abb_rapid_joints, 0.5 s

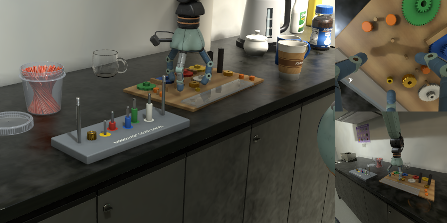R joints -10 36 104 -3 32 72, 471 85 40, 1 0 -100, 51 -86 1, 89, tips 0 -53 147, 46 26 147, -45 26 146. Torso joints 274. Base. Camera -505 1048 447, 69 -64 -34, -67 -74 3
MoveAbsJ [-9.9,35.9,104.1,-3.2,31.8,71.7], vmax, fine, tool0;
g_MoveTo 89.2;
Set_thumb [0.0,-52.9,146.5];
Set_index [45.5,26.3,146.8];
Set_middle [-45.3,26.2,146.4];
Set_torso [274.3];
Set_base [0.0,0.0,0.0];

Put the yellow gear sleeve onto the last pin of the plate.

MoveAbsJ [-8.5,34.0,106.3,-2.6,31.6,64.9], vmax, fine, tool0;
g_MoveTo 61.3;
Set_thumb [0.0,-37.8,139.6];
Set_index [32.9,18.7,139.4];
Set_middle [-31.9,18.4,137.9];
Set_base [-0.2,-0.2,0.0];
